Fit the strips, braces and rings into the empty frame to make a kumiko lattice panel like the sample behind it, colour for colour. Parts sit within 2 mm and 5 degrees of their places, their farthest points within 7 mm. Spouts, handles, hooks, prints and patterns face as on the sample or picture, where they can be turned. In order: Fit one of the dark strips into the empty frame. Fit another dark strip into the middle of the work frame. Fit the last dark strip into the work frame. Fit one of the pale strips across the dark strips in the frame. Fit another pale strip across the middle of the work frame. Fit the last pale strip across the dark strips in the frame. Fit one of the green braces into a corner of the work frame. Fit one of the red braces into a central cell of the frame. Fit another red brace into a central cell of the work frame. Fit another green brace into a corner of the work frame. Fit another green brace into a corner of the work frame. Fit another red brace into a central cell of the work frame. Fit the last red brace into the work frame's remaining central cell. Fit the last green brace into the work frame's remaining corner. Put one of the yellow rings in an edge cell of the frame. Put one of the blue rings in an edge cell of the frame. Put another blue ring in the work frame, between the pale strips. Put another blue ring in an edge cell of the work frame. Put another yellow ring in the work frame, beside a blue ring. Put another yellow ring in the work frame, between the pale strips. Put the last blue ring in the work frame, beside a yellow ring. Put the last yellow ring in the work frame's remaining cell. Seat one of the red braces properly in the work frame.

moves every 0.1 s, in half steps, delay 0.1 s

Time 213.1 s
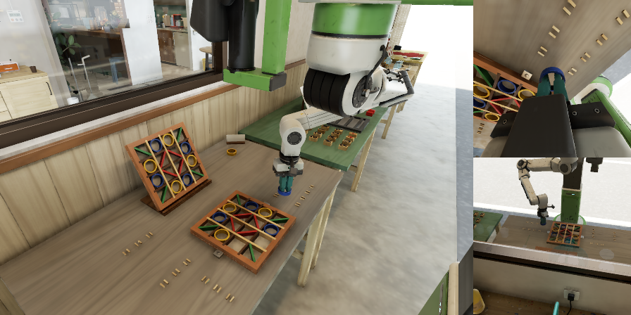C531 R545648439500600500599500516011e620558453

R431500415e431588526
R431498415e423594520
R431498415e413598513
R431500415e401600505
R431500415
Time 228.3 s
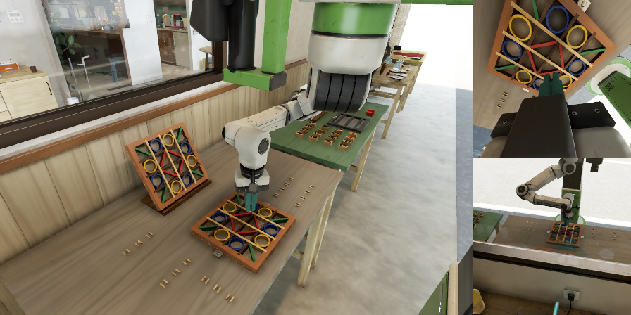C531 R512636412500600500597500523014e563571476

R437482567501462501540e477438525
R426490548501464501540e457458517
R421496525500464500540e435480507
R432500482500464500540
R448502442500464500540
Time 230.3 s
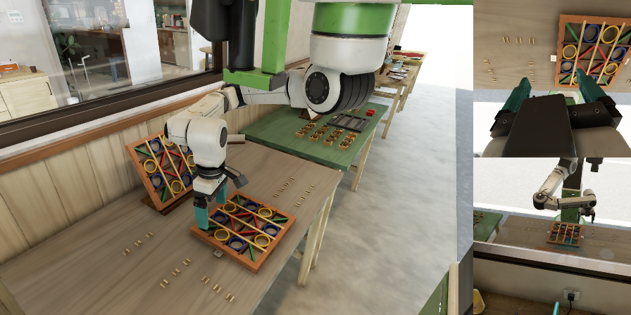C531 R488624384501600500537500593094e505562464

R540570568499472501460
R544564575500470500460
R544560575500470500460
R543554574500472500460e583472535
R544548575500472500460
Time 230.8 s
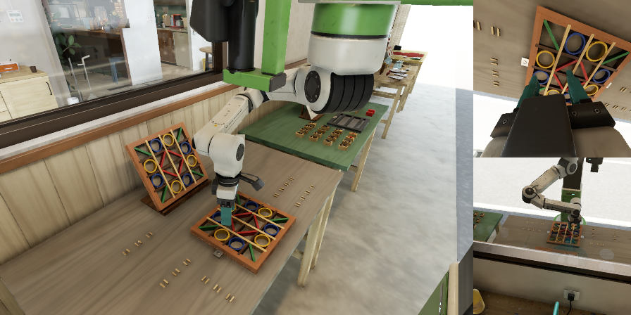C531 R499642402500600500512500599053e526560475

R544542572500470500460
R540538568500472500461
R530528553500476500500
R521522536500482500500
R512518517500490500500e514498502
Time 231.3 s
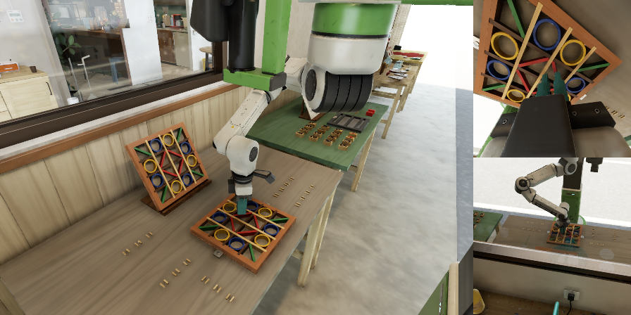C531 R509652420500600499486501599003e543549482

R504514504e504510498
Re497508497
hold
hold
R500500500
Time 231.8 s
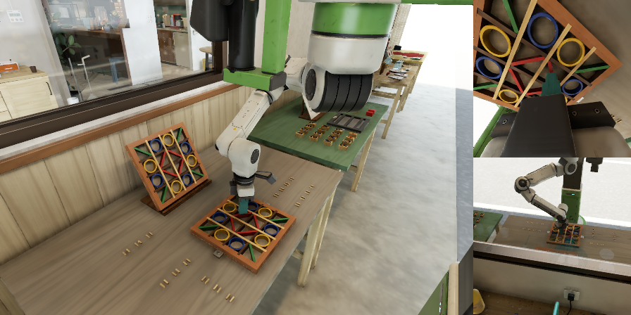C531 R510654421500600499485500599000e544550481

hold
R500504500
R500508500
R500510500
R500510500
hold
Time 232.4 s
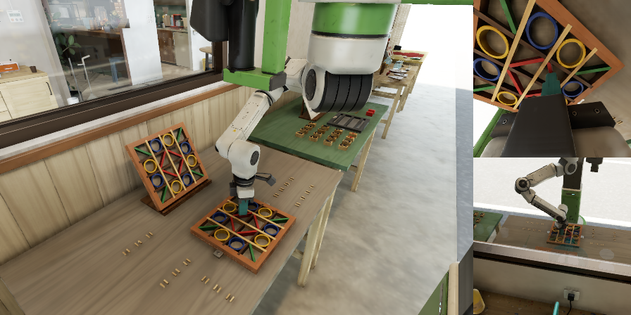C531 R510656421500600500485500599000e544551481

hold
hold
R501502499
R501504499
hold
R500502500
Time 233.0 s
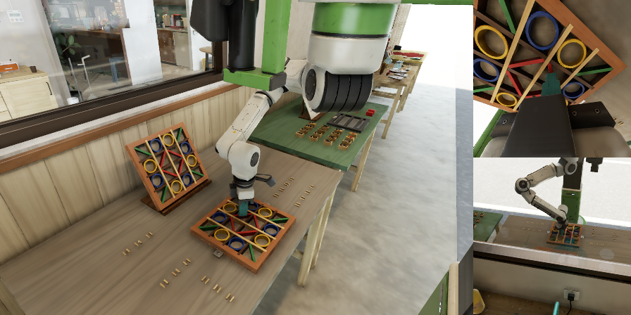C531 R510657421500600499485500599000e543552481

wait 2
R500490500
R500480500
R500484500
R500494500
hold
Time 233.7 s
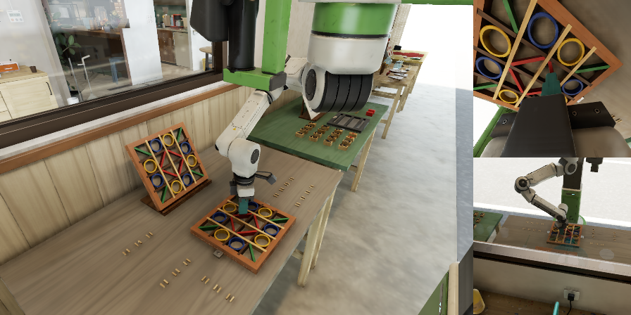C531 R510654421500600499485501599000e543550481

hold
R501500499504514498517e506518497
R503500497507528496500
R501500496507534496500
R501500496508536497500
R501500496508536497500
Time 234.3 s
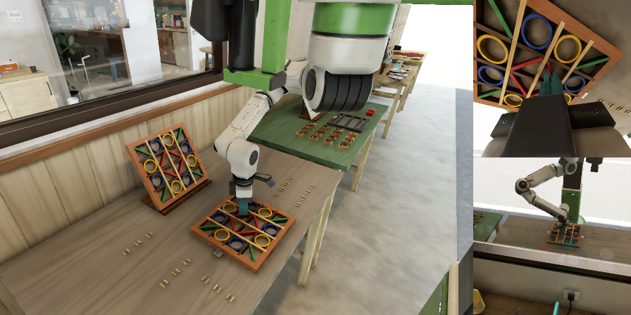C531 R510654420502600503501497600009e544554481

R503500497508536497500e505534491
R503500497508534497500
R503500497510534498500
R503500497510534498500e501534487
R503500494510534498500
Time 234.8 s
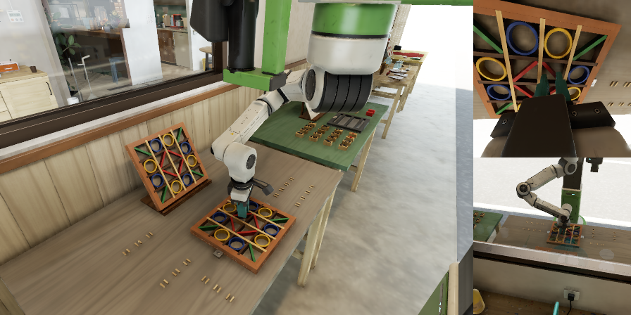C531 R510654419507599510533489594017e545562479

R503500497511536500500
R503500497511532500500
R501500499506520500500
hold
hold
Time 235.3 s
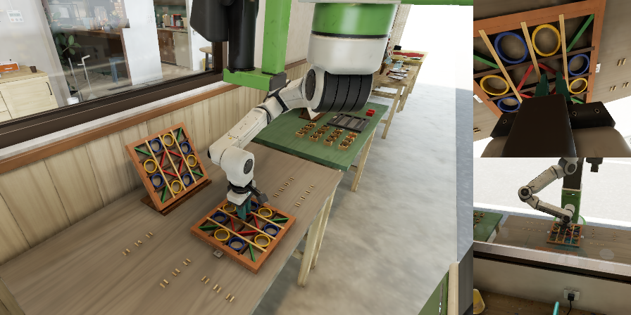C531 R511655419511598515557481580017e545570476

hold
R500502500
R500506500
R500510500
R501512499e506510497
R501510499
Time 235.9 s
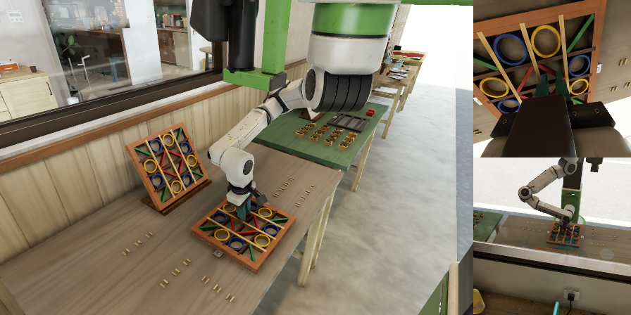C531 R511656419511598515558481580017e546571476

R500508500
R499508499
R497506497
R496506496
R496506493
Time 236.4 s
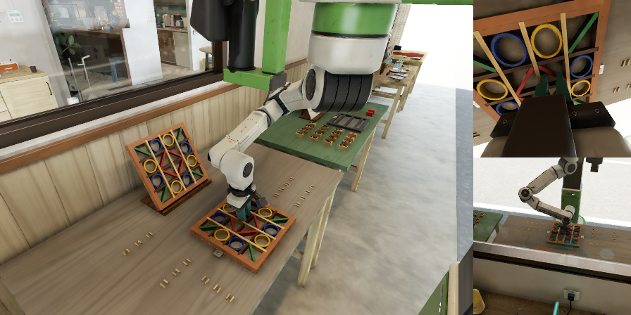C531 R511657418512598516557481579018e545572476

R496506493
R496506493499500501500
hold
hold
hold
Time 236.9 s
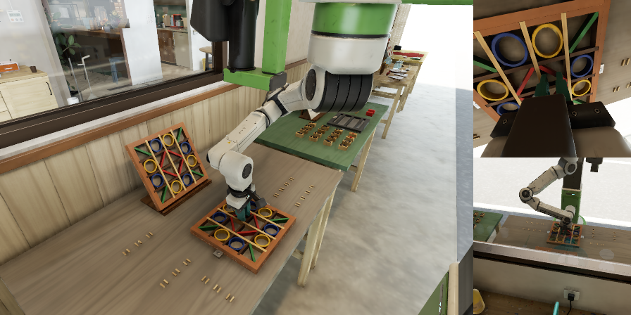C531 R511657418512598517558479579017e544572475

R496506496
R496506496494500503500
R497504497
R497498497
R497488497
R499472499e512486508
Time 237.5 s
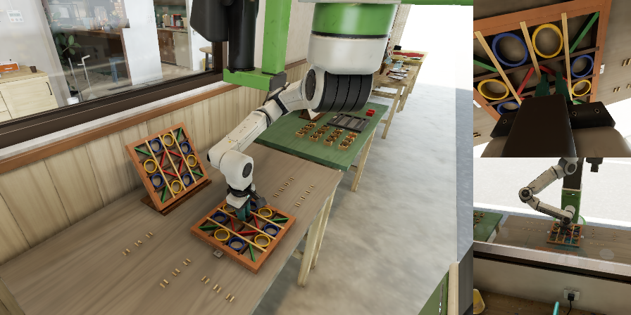C531 R511657418511598515558481579016e545571476

R504440510494500503500e530460518
R515414525493500504500e553430528
R524406542492500506500e579408531
R531412552490500507540e602398523
R534420557490500507540e616394511
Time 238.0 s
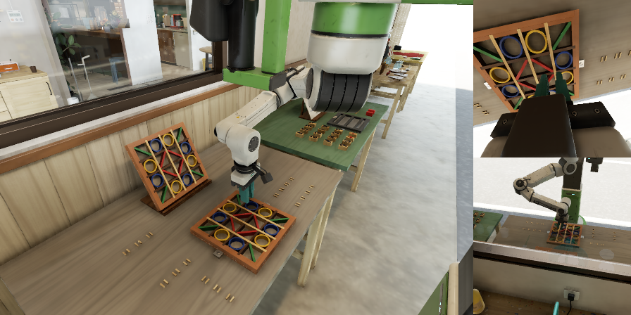C531 R515637426507599509558489580017e561553482

R534428557490500507540e622398497
R532440556490500507540e617412482
R531452552490500507540
R522466540492500506540
R515480528493500504540
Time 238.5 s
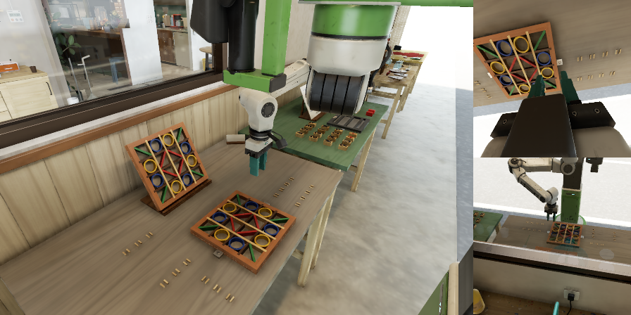C531 R522622439501600501559499581039e585534478

R509492514496500502540
R503496506500500500540
R500500500500500500532
hold
R500500500
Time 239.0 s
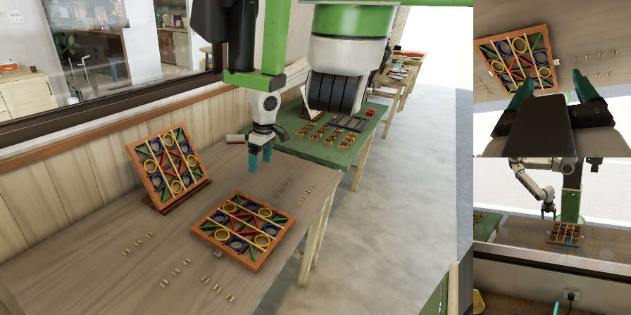C531 R524621441499600498559502581089e593529475

hold
hold
hold
hold
hold
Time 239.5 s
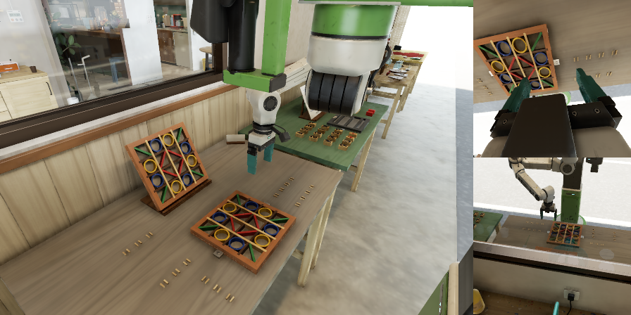C531 R524621441499600498559502581094e593529475

hold
hold
hold
hold
hold
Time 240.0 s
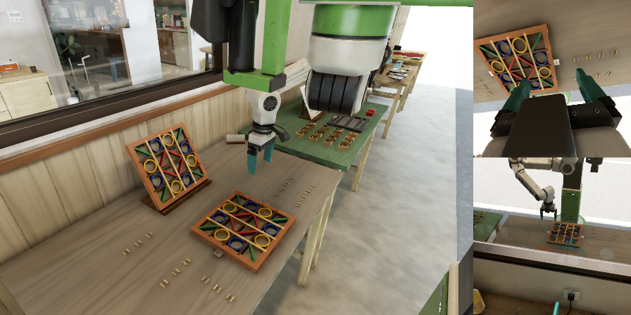C531 R524621441499600498559502581094e593529475

done
